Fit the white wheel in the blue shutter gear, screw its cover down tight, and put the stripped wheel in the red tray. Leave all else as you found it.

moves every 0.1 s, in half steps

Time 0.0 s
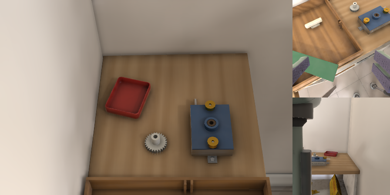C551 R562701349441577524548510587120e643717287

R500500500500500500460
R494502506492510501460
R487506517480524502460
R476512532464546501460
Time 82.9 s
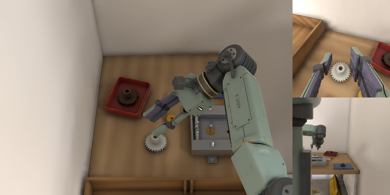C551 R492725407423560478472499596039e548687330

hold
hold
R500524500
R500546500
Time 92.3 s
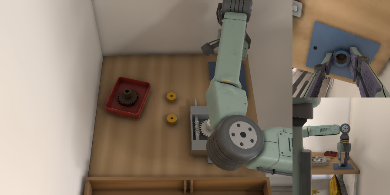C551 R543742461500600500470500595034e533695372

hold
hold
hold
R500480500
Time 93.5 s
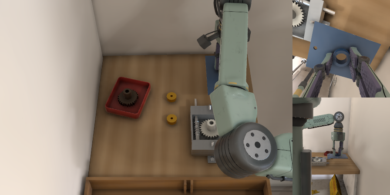C551 R539724450500600500470499595034e536688360

R466498404
R468500406498502500500e533490409
R469500408e537488413
R471504412
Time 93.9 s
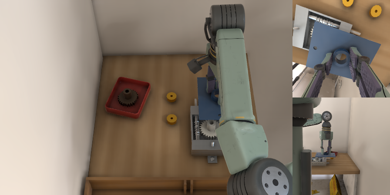C551 R531724427500600500471500596034e542689341

R474510422
R479520441e526506448
R487522463e527488464
R495516482e519484482
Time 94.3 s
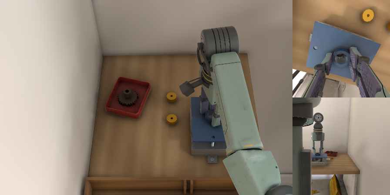C551 R527728414500600500471500596034e547690329

hold
hold
hold
R500500502
R502502502
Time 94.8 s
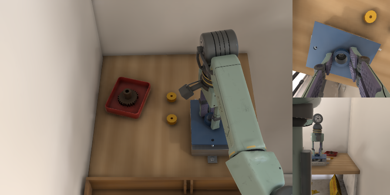C551 R527729414500600500471500596034e548689329

R502508502
R500512500
R500508500
hold
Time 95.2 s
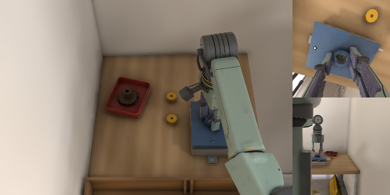C551 R527731414500600500471500596034e548690328

hold
R500500500
hold
R500506500
R500512500
R500516500
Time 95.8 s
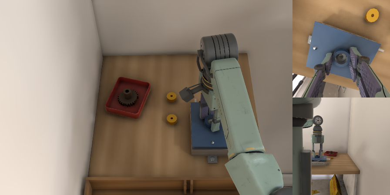C551 R527732414500600500471500596034e548691328

R500516500500500500516
hold
hold
hold
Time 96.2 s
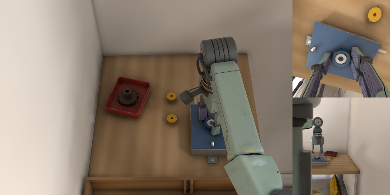C551 R527734414500600500471500596046e547691328

hold
hold
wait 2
R500484500
R496468500500496500491
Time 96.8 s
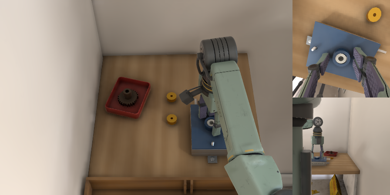C551 R527733414500600500471500596050e548691328

R479462508500480500500
R457468517500462500500
R432480527500450500500
R418490535500446500500
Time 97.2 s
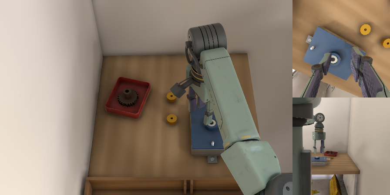C551 R518727417500600500449500586041e547685334

R416502535500446500500
R424508530500450502500e478500548
R443516521500460502500e483506533
R467522513500472502500
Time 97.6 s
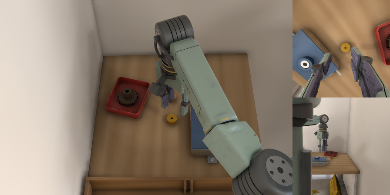C551 R503728423501600499422501563041e542684344

R487514507500484502500
R496506502
hold
hold
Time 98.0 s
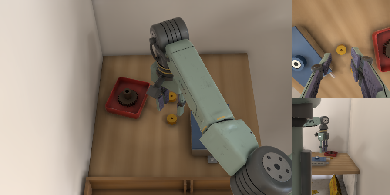C551 R501730424500600499418500557041e542684345

R500524500
R500550500
R500562500
R500556498
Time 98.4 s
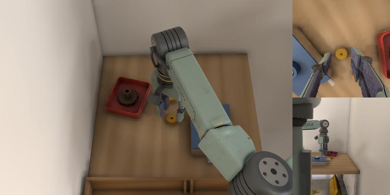C551 R501738424500600499418500557041e541688344

R500538498
R500518500
R500506500
R500502500
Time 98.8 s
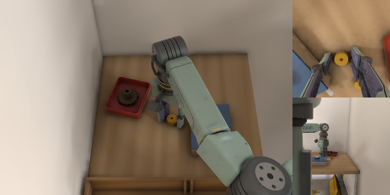C551 R501743424500600500418500557041e540690343

hold
R500498500500500500460
R500500500
hold
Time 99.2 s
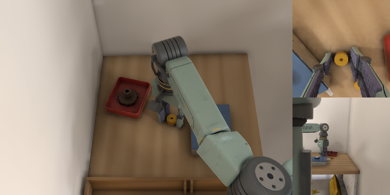C551 R501743424500600500418500557038e540690343

hold
hold
hold
hold
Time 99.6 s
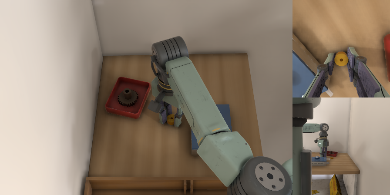C551 R501744424500600500418500557025e540690343

hold
hold
hold
R500482500
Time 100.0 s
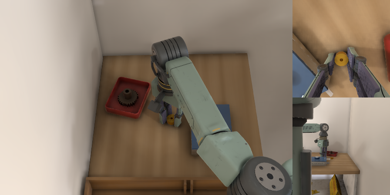C551 R501744424500600500418500557025e540690343

R500466500
R500452500
R502448498500498500500
R513444489500486500500
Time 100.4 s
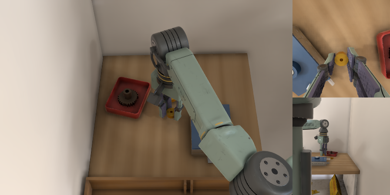C551 R501735424500600500418500557025e541686344

R526444476500474500500
R545458456500468500500
R560478441500466498500e543482436
R567492434500466498500e538506427
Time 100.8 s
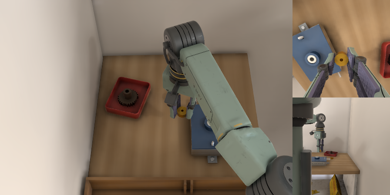C551 R510726416499600500408499538025e549680335

R567500432500468498500e536522425
R563506437500468498500e541516431
R558510443500470498500
R543516458500476498500
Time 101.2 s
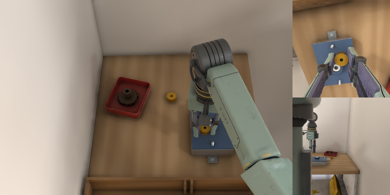C551 R523727402499600500401499516025e558682320

R526522476500482498500
R511516489500490498500
hold
R500500500
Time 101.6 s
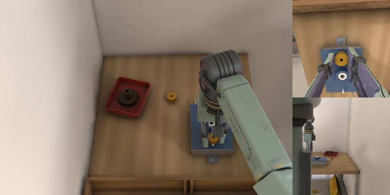C551 R527730399500600500400500507025e561682317

hold
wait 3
R500502500
R500508500
R500514500
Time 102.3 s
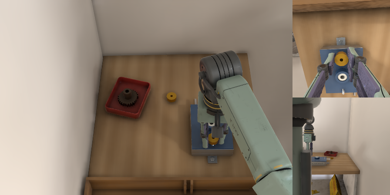C551 R526731399500600500400500507025e561683317

R500518500
R500520500
R500514500
hold
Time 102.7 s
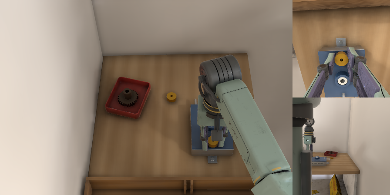C551 R526734399500600500400500507025e561684316

hold
R500502500500548500500
R500502500500596500500e474550498
R500504500500620500500
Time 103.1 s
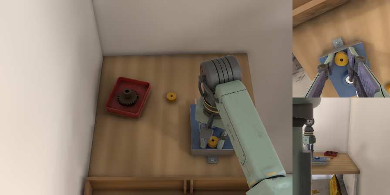C551 R526734399500600500408500539025e558688316

R500504500500618500500e482536501
R500504500500620500500e490520501
R500504500500622500500e498502502
R500504500500620498500e498504500
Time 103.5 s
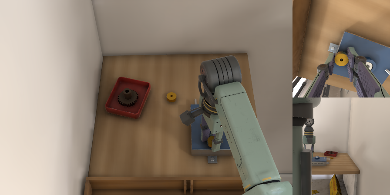C551 R526734399500600500469500595025e556693316

R500504500500622500500e502498500
R502504500500620500500e500498502
R502504500500618500500e498502502
R502504500500620498500e500498502
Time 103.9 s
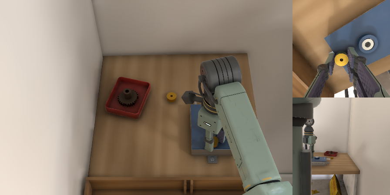C551 R526734399500600500562500579025e556693316

R502504500500620498500e496506502
R502504500500620500500e500500500
R502504500500622500500e498502502
R502504500498620500500e500500500
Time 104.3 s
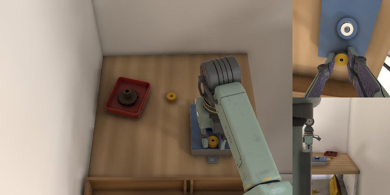C551 R526734399500600500599500514025e556693316

R502504500498618500500e500496502
R502504500498618498500e498502500
R502504500500620498500e502498500
R502504500500620498500e500504498
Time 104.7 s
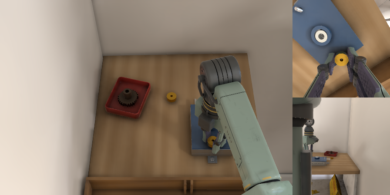C551 R526734399500600500575500434025e556693316

R502502498500620500500e500500500
R502502498500618500500e500500500
R502504498498620500500e500500500
R500504498498620500500e496506502
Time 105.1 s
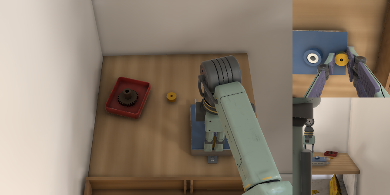C551 R526734399500600500488500401025e556693316

R500504498500620500500e496508502
R500504498500620500500
R500504498498612500500
R500504498498570500500
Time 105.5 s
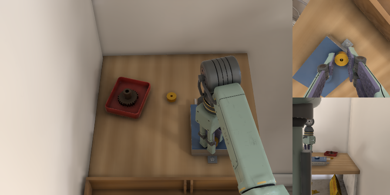C551 R526734399500600500420500440025e553698317

R500502500500526500500
hold
hold
R500504498500500500510
hold
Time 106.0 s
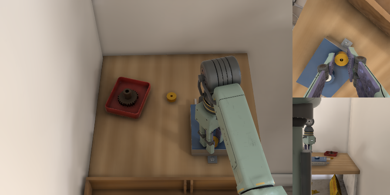C551 R526734399500600500417500444025e553699317

hold
hold
hold
hold
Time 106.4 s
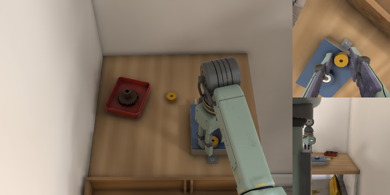C551 R526735399500600500417500444035e553700317

R500498502500474500500
R500498502500426500500e516460499
R500498500500390500500
R500500498500378500500
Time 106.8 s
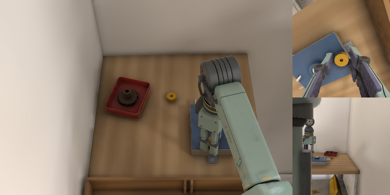C551 R526734399500600500460500408035e556693316

R500500498500376500500
R500500500500374500500
R500498500500376500500e514472501
R500498500500378500500e500502498
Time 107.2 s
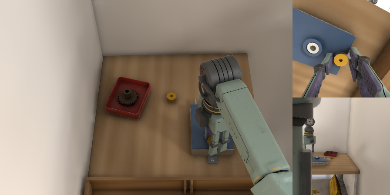C551 R527734399500600499538499407035e560684316

R500500500500378500500e500502500
R500500500500376500500e502498500
R500498500500378500500e498504498
R500498500500378500500e498506498
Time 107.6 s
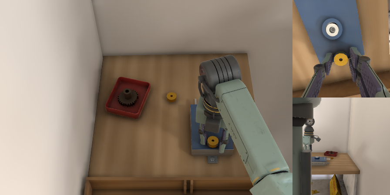C551 R526734399500600500598500482035e560685316

R500500500500378500500e500500500
R500500500500376502500e502498500
R500500500500378502500e502496500
R500500500500376500500e500500500
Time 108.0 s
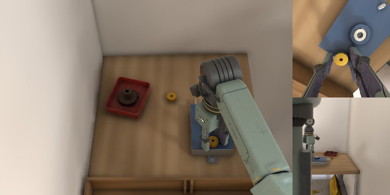C551 R526734399500600500576500565035e560684316

R500498500500376500500e500500500
R500500500500376500500e502496502
R500500500500378500500e500500500
R500500500500378500500e496506500
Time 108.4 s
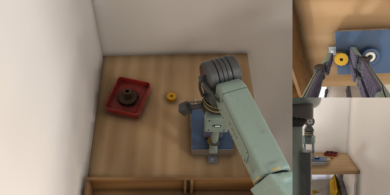C551 R526734399500600500495500600035e560684316

R500498500500376500500e502496500
R500498500500378500500e502498500
R500498500500402500465e502496500
R500500500500450500500
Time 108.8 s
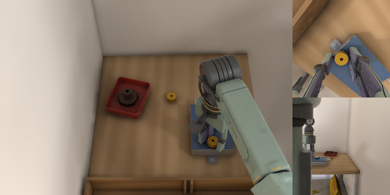C551 R527734399500600500431500572035e560684316

R500500500500488500500
hold
R498500500500500500500
hold
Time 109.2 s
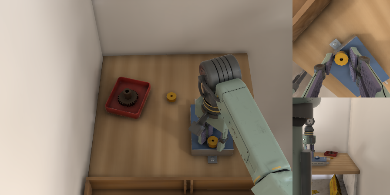C551 R526734399500600500427500568032e561683316

R500500500
hold
hold
hold
